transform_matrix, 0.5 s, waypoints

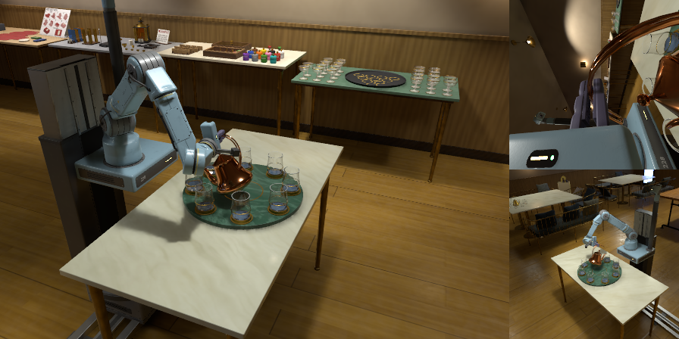R 532 -21 268, 0 100 7, 16 7 -98, 5. Base. Camera 1141 -1176 827, -34 81 -47, 92 39 0
matrix: 0.987 0.163 0.000 0.532 -0.011 0.066 0.998 -0.021 0.163 -0.984 0.067 0.268; gripper: 0.005
base: 0.000 0.000 0.000

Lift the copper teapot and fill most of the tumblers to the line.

matrix: 0.985 0.173 -0.001 0.532 -0.011 0.069 0.998 -0.021 0.172 -0.983 0.070 0.270; gripper: 0.000
